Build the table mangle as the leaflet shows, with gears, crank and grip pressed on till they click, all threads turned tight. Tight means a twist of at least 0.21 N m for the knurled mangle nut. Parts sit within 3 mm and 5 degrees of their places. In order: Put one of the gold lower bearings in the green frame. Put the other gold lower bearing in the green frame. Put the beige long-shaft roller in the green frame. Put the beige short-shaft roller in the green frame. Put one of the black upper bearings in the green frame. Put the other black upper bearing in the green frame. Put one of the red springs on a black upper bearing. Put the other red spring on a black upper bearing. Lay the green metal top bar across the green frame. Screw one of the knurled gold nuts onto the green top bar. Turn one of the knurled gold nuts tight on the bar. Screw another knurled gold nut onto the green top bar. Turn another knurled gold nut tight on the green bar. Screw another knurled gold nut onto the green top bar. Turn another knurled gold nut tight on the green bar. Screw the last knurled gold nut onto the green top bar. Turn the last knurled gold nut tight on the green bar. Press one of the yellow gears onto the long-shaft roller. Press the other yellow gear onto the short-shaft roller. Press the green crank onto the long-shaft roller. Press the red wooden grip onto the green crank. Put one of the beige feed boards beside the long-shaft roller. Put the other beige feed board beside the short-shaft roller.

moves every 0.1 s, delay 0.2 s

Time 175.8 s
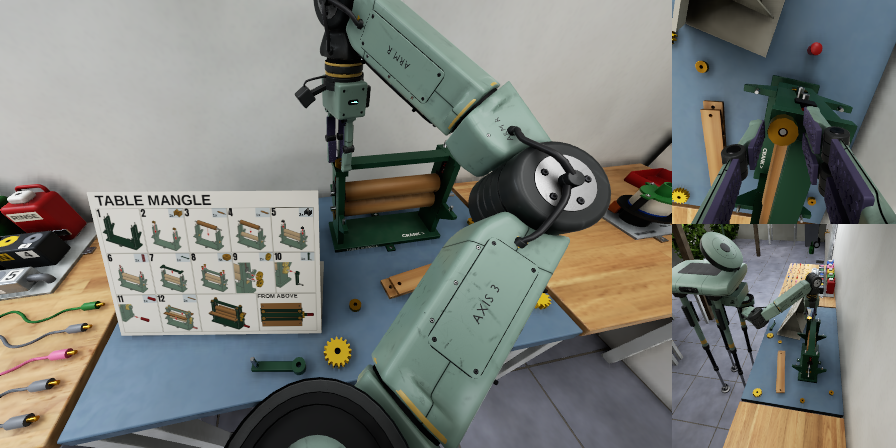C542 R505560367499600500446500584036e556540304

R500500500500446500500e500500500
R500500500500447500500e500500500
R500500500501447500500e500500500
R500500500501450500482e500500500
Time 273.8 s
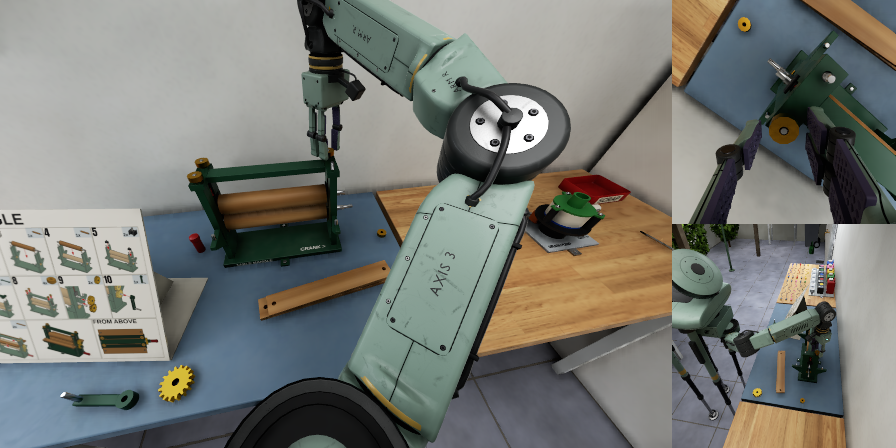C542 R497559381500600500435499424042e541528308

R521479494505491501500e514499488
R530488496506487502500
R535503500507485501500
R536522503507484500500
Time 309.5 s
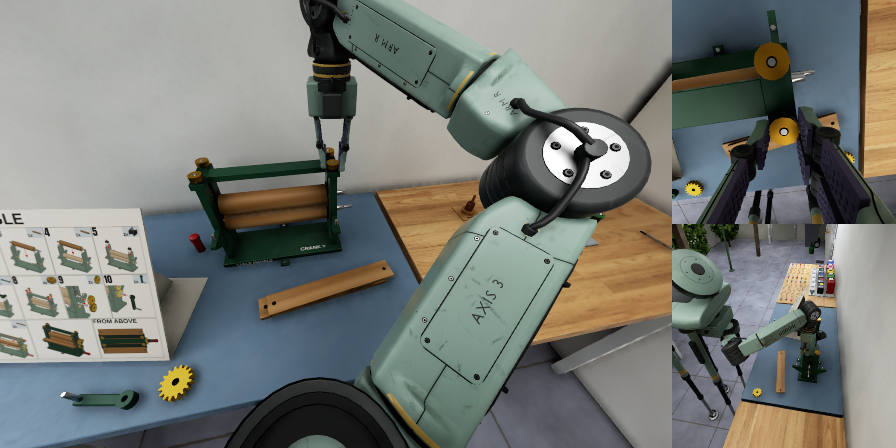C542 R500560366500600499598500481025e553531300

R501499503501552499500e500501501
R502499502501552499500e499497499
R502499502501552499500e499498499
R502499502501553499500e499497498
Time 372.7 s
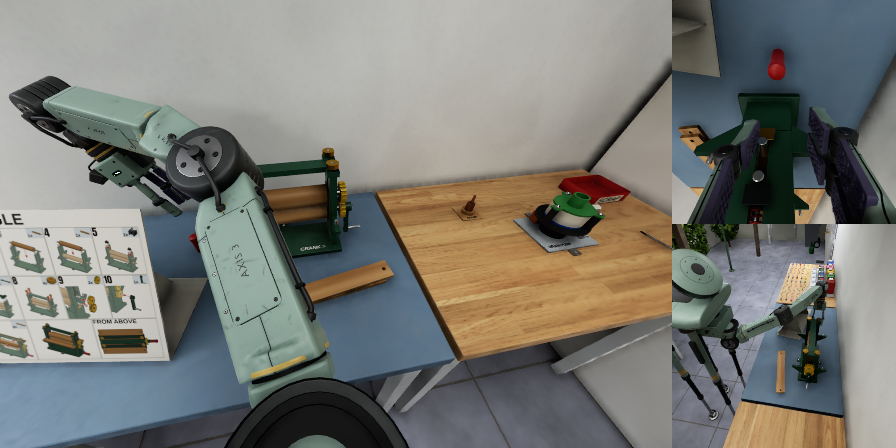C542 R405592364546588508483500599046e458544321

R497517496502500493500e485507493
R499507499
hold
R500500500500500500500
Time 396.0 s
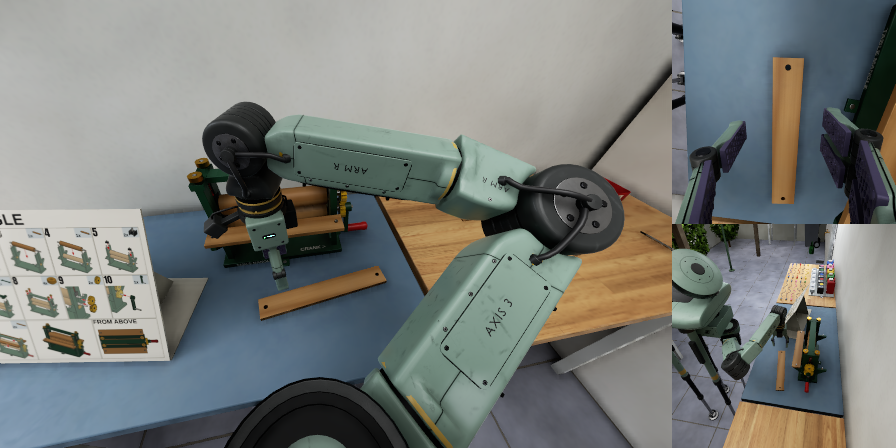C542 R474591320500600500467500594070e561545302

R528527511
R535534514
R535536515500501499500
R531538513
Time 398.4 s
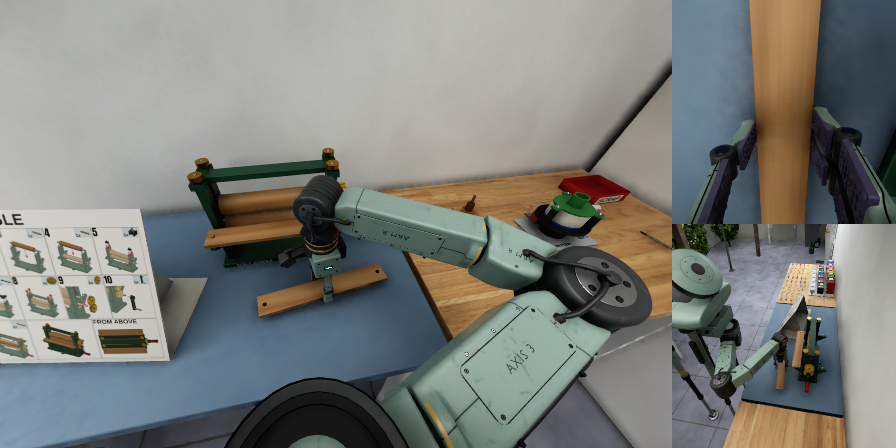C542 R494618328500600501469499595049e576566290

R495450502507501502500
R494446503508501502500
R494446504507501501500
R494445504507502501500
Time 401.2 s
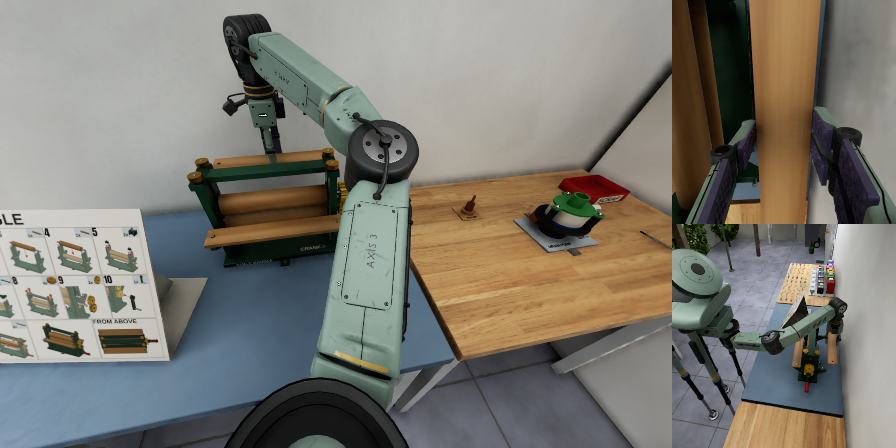C542 R460579396500600503482497598049e517545329

R499510499
R500502500500500500500
hold
hold
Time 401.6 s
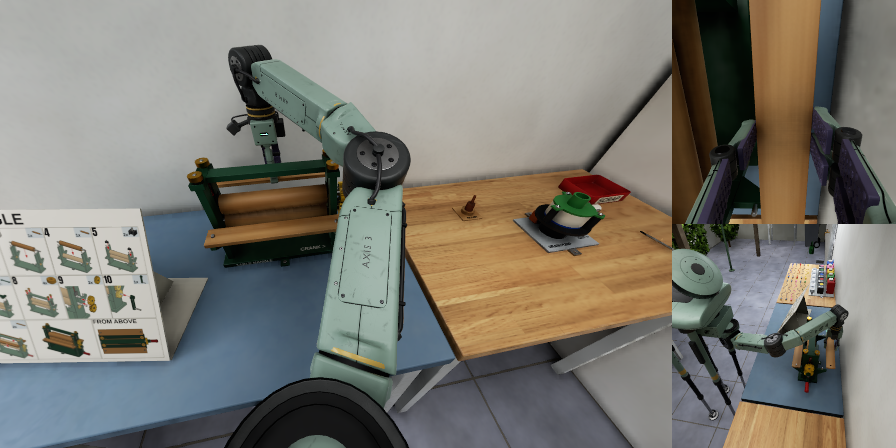C542 R459585395500600500482500598049e516548330

R502501491
R504503482
R506504478500500501500
R505505478
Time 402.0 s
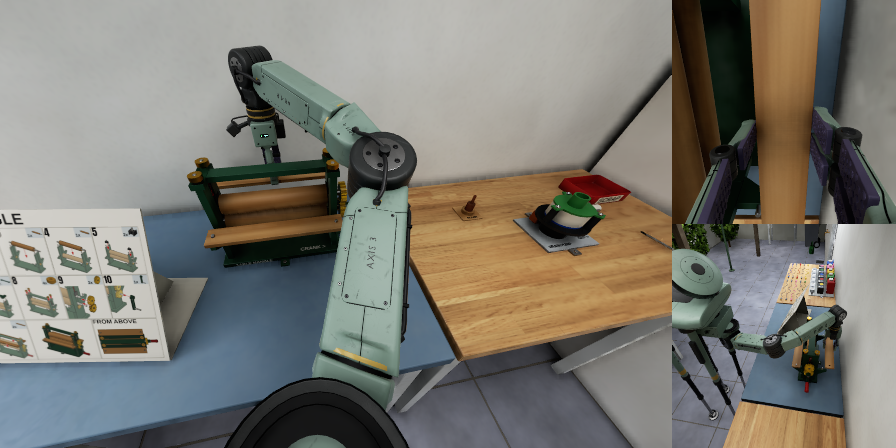C542 R460585392500600501482500598049e520548329

R502506486
R501508494
R500509500
R500509501
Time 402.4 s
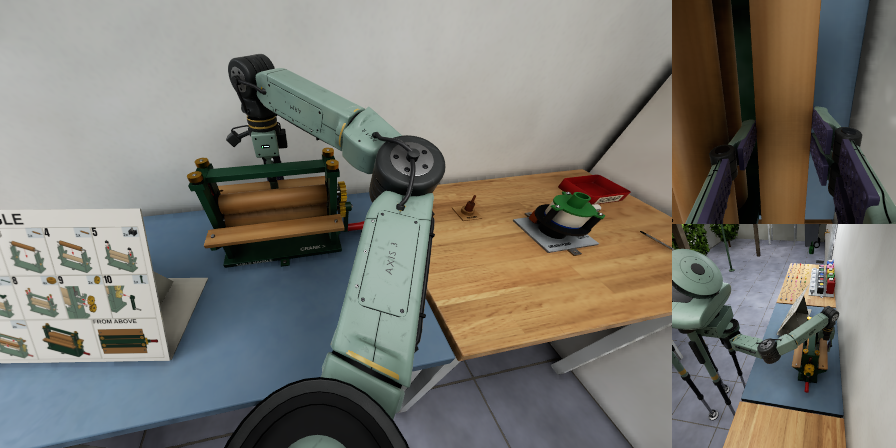C542 R461588385499600500482500598049e527549327

R500509500
R500507500
R500504500
hold
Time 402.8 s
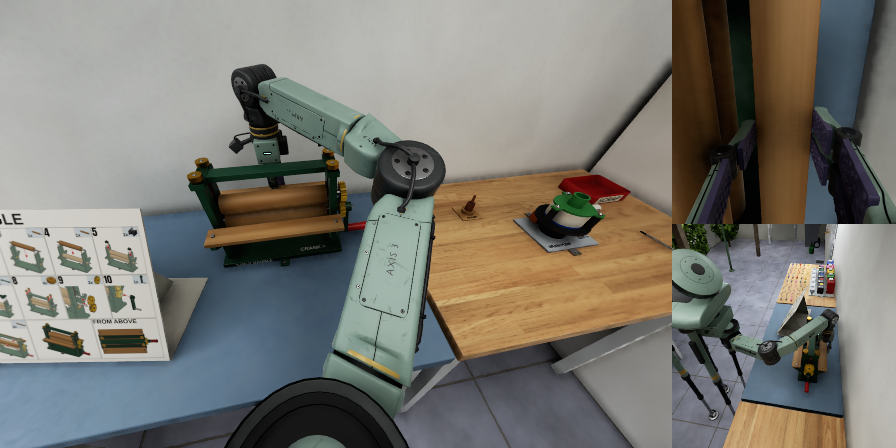C542 R461592386500600500482500598049e528550327

hold
R500501500500500501510
R500501500500500501508
hold
R500500500500500500500
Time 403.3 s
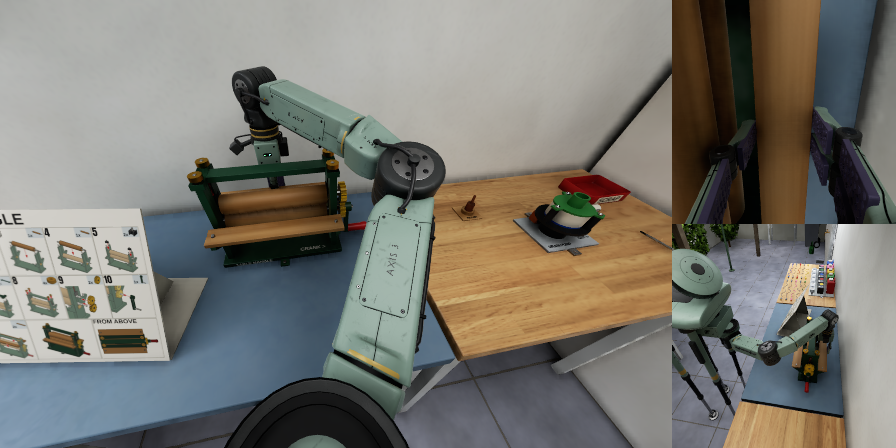C542 R461593386499600500482500598055e528551328

hold
hold
R500498500
R500496501
R499492502
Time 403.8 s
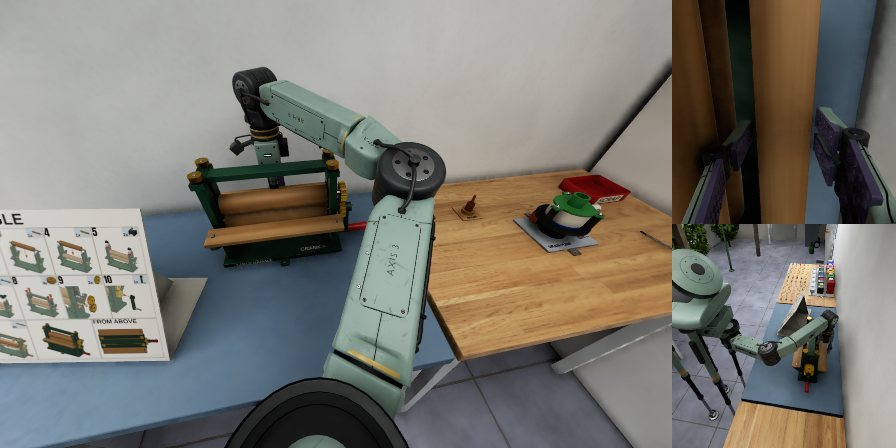C542 R461592386499600500482500598057e528551327

R499486503
R498477505502500501500
R497468507503500502523
R496458509503500502500
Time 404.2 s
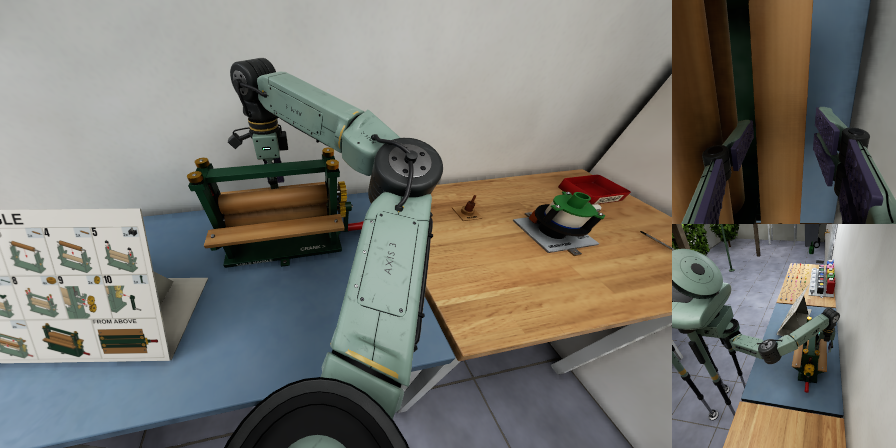C542 R461586387498600501482499598057e526548327

R495452510504500502500
R495452507504500502500
R496454502504500503500
R498462491504500502500
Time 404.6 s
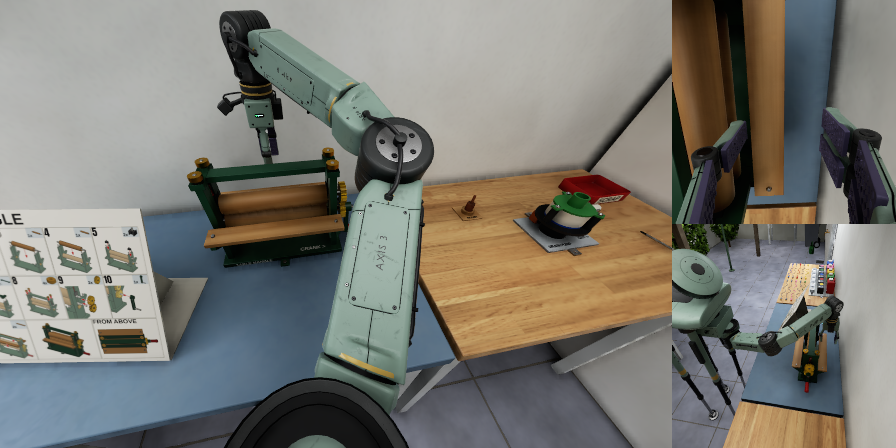C542 R459566391495600506482493598077e519539326

R499474479504500501500
R501484464503500501500
R504493453
R507499448
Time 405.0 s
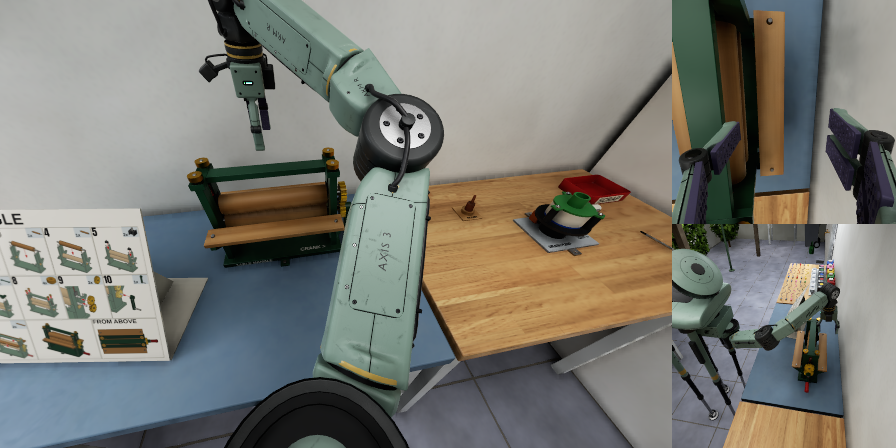C542 R458554382492599512482487598080e523533321

R509503447
R512507446497500500500
R515510447496500499500
R516514449496500498500
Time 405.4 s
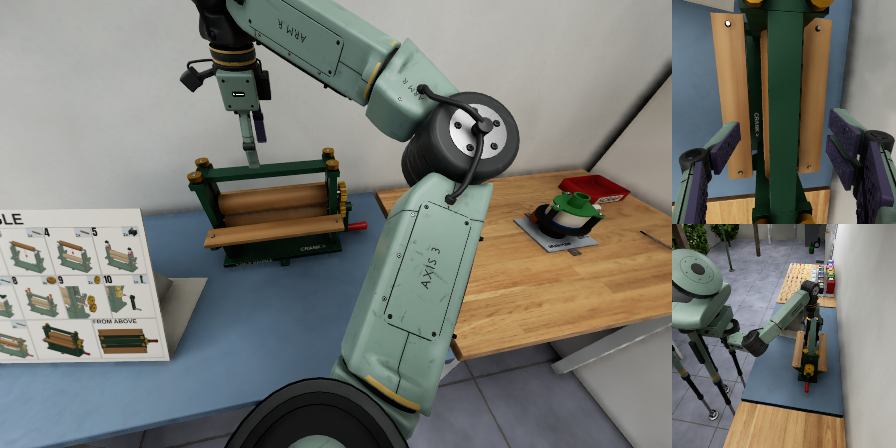C542 R462554359492599512483487598080e539531312

R516518450495500498500
R514522452494500498500
R513525454494500497500
R511524459495500497500
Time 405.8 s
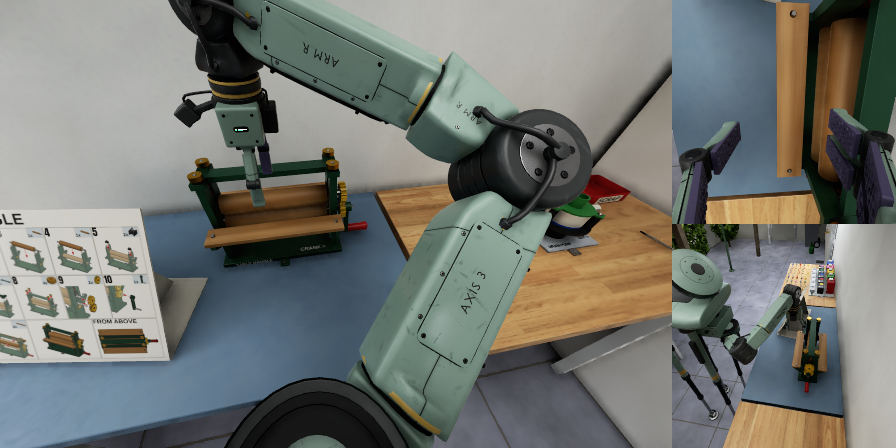C542 R468562337495600507482492598080e551534305

R509521466495500497500
R506514478e508502493
R504508487497500499500
R502504494
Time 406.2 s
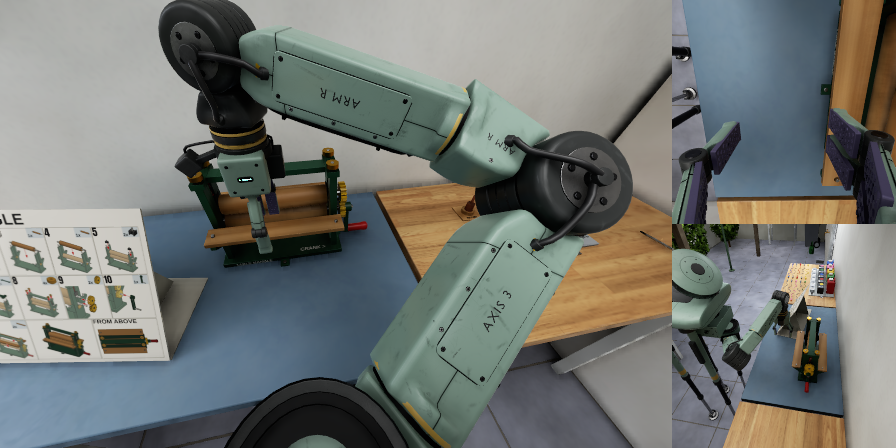C542 R472570322499600502482498598080e556536301

hold
hold
hold
hold
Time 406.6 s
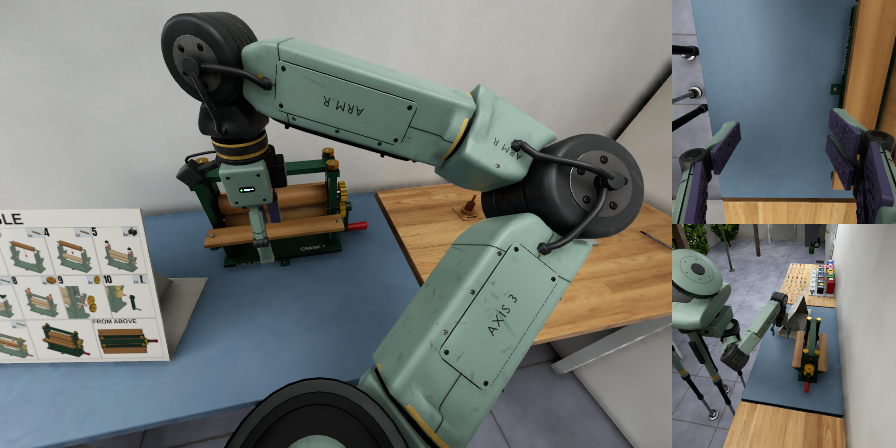C542 R472571321499600500482500598080e557536300

hold
hold
hold
hold
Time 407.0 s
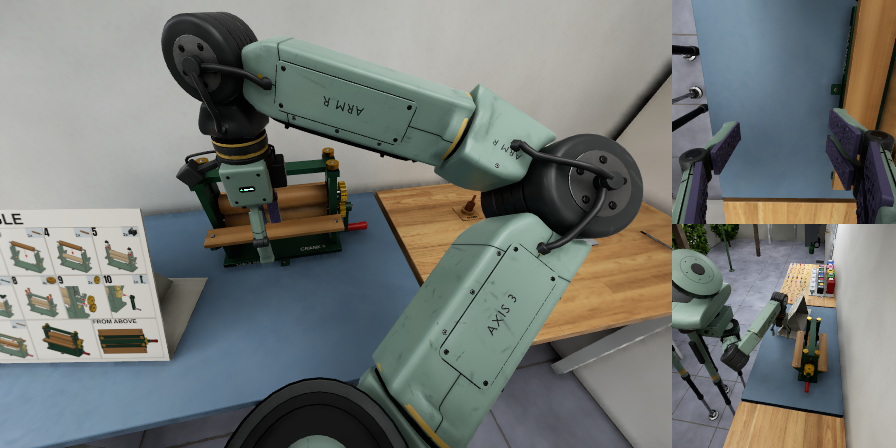C542 R472571321499600500482500598080e557536300

hold
hold
hold
hold
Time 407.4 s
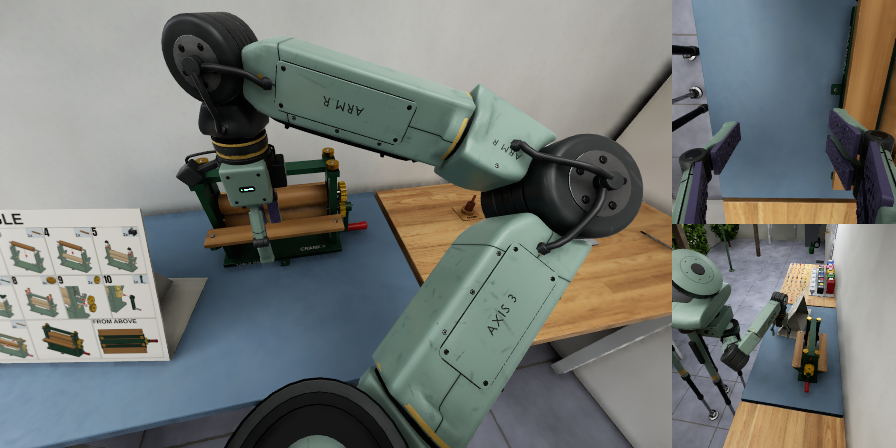C542 R472571321499600500482500598080e557536300

done
